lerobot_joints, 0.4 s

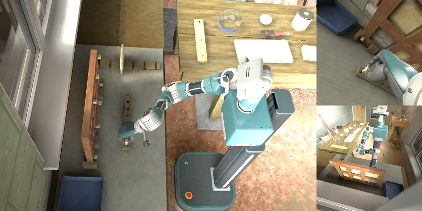R joints 46 14 -49 108 16 -103 53, 544 24 100, 0 0 -100, 100 -2 0, 1, tips 16 36 124, 16 60 125, 6 44 68, -10 40 62, -19 36 59. Torso joints 679. Base. Camera 559 686 1615, -10 -49 -86, -99 3 10
{"j1.pos": 45.6, "j2.pos": 14.0, "j3.pos": -48.6, "j4.pos": 107.9, "j5.pos": 15.8, "j6.pos": -103.1, "j7.pos": 52.7, "grip.pos": 1, "thumb_x.pos": 15.7, "thumb_y.pos": 35.9, "thumb_z.pos": 123.7, "index_x.pos": 15.9, "index_y.pos": 60.2, "index_z.pos": 125.2, "middle_x.pos": 6.2, "middle_y.pos": 44.0, "middle_z.pos": 68.4, "ring_x.pos": -9.8, "ring_y.pos": 39.9, "ring_z.pos": 61.5, "little_x.pos": -18.8, "little_y.pos": 36.1, "little_z.pos": 59.0, "t1.pos": 679.1, "forward.pos": 0.0, "left.pos": 0.0, "turn_left.pos": 0.0}

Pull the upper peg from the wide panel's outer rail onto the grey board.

{"j1.pos": 45.0, "j2.pos": 14.2, "j3.pos": -48.9, "j4.pos": 107.8, "j5.pos": 15.0, "j6.pos": -102.5, "j7.pos": 52.9, "grip.pos": 0, "thumb_x.pos": 18.5, "thumb_y.pos": 60.7, "thumb_z.pos": 112.6, "index_x.pos": 20.8, "index_y.pos": 32.9, "index_z.pos": 112.4, "middle_x.pos": 6.1, "middle_y.pos": 43.9, "middle_z.pos": 68.5, "ring_x.pos": -10.0, "ring_y.pos": 40.0, "ring_z.pos": 61.5, "little_x.pos": -17.7, "little_y.pos": 36.2, "little_z.pos": 59.5, "t1.pos": 679.1, "forward.pos": 0.0, "left.pos": 0.0, "turn_left.pos": 0.0}
